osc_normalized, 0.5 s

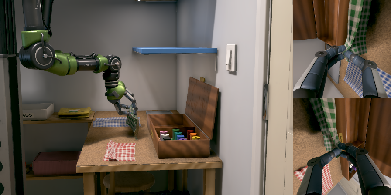R 447 9 121, 68 0 -73, 73 0 68, 0, tips 0 -12 143, 12 -2 145, -12 -1 144. L 446 196 121, 68 0 -74, -74 0 -68, 0, tips 0 13 143, 12 1 145, -12 1 144. Base. Camera 383 -1587 410, 7 99 -14, 100 -8 -1

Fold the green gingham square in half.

[0.005, 0.001, 0.004, 0.005, -0.004, -0.001, 1.00, 0.000, 0.000, 0.000, 0.000, 0.000, 0.000, 0.000, 0.000, 0.000, 0.000, -0.004, 0.004, -0.002, -0.005, 0.001, 1.00, 0.000, 0.000, 0.000, 0.000, 0.000, 0.000, 0.000, 0.000, 0.000, 0.000, 0.000, 0.000]
